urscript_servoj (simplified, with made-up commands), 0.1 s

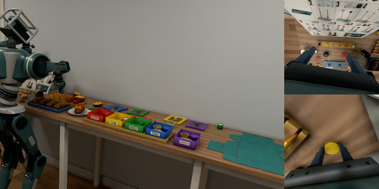R joints 85 -8 -111 49 -92 70 89, 564 41 11, 18 -9 -98, 48 87 1, 47. L joints 104 59 -83 75 -88 110 7, 498 421 279, 1 0 -100, -18 -98 0, 102. Torso joints 451. Base. Camera -1137 -1496 585, 90 38 -23, 41 -91 10
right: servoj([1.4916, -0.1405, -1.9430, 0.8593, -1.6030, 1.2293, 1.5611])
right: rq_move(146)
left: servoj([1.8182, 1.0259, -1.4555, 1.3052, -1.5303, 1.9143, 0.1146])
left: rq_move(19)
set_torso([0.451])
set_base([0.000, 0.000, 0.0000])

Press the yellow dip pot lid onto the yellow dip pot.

right: servoj([1.5039, -0.1298, -1.9398, 0.8819, -1.6011, 1.2354, 1.5694])
right: rq_move(167)
left: servoj([1.8183, 1.0263, -1.4554, 1.3061, -1.5302, 1.9145, 0.1152])
set_base([0.000, 0.000, 0.0001])
